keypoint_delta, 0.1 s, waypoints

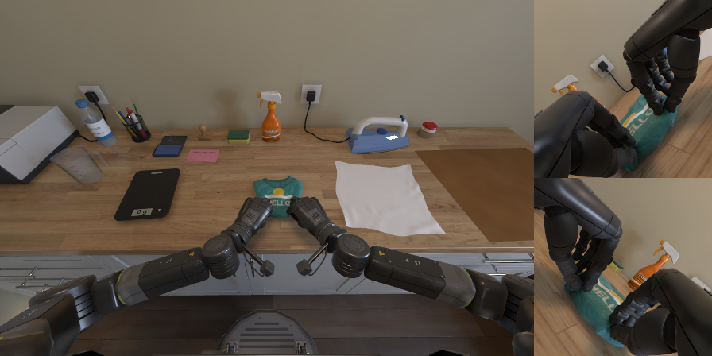R 80 537 339, -24 80 55, -42 -60 68, 0, tips 15 41 125, 23 53 127, 4 55 125, -12 47 122, -27 49 109. L 2 536 339, 24 80 55, -42 60 -68, 0, tips 15 -41 125, 20 -54 127, 4 -51 125, -13 -47 121, -28 -49 109. Base. Head 0 48. Camera 1480, 0 74 67, 100 0 0

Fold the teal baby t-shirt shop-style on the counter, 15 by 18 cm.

R500500499504504495496493506t500490499i498512500m500510500r499517501l498516501 L500499500498505494504496505t500510499i501490499m500486500r500486501l499483501 B499500500 E499499
